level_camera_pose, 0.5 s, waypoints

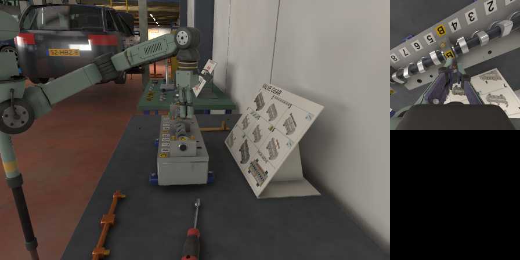R -21 238 872, 0 100 0, 34 0 94, 6. Base. Camera 418, 1 33 94, 100 -2 0
R495560468500600500534500594006 B500500500

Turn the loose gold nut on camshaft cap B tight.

R495560468500600500600500507000
